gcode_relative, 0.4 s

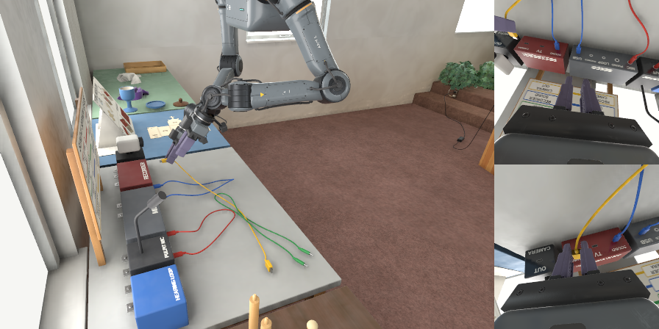R 385 40 85, 58 15 -80, -7 99 13, 19. L 376 261 228, 56 -12 -82, 9 99 -8, 19. Base. Camera 534 1197 699, -34 -80 -49, -93 38 2

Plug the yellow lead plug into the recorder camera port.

T1 G91 G1 X27.8 Y-4.9 Z-30.6 A-5.9 B1.8 C-3.1 S0.0
T2 G91 G1 X-0.3 Y15.3 Z7.9 A3.8 B-0.3 C-0.2 S18.7
